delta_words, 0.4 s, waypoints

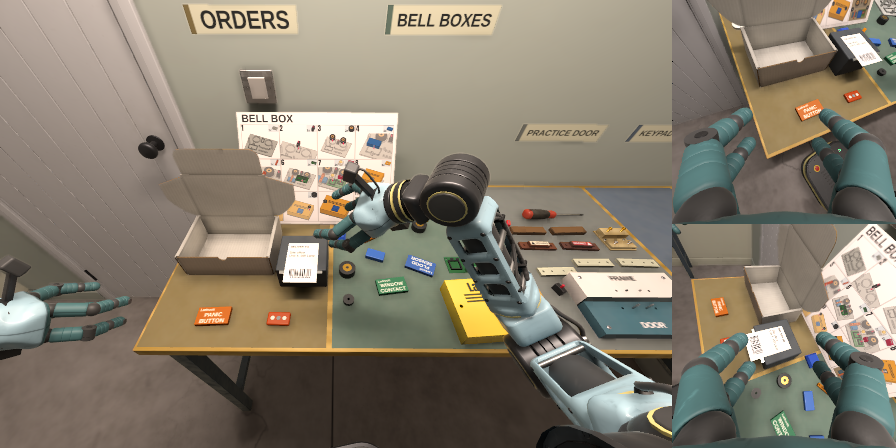R 2 341 346, -64 64 43, 36 -24 90, 71, tips 19 -45 132, 19 42 133, -19 42 133, -19 -42 133. L -404 425 219, 34 71 61, 92 -11 -39, 69, tips 19 45 132, 19 -41 133, -19 -41 133, -19 41 133. Base. Head -10 46. Camera 1453, 0 72 70, 100 0 0

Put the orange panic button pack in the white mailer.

R right 34 down 61 away 66 tipnear 11 cw 25 tipright 1 open 18t500493499i500511498m500511498r500489498 L right 96 down 67 away 49 tipnear 16 ccw 18 tipleft 8 open 18t500508499i500489498m500489498r500511498
